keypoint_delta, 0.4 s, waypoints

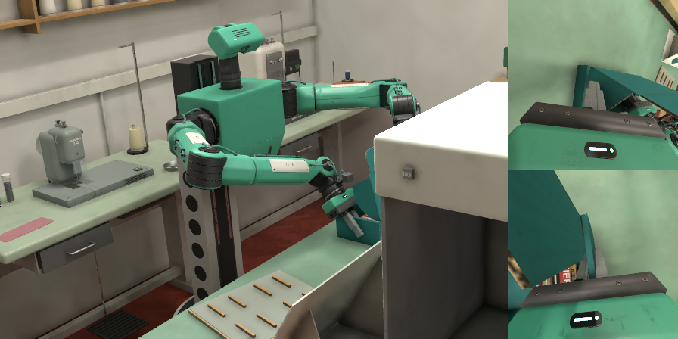R 237 814 1761, 48 76 -43, -67 0 -74, 9. L 416 707 1935, -3 84 -55, -60 -45 -66, 0. Base. Camera 1650, -3 32 95, 100 8 0

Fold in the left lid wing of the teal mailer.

R501514499494501494506502508 L436521455561491495563486497 B500500500
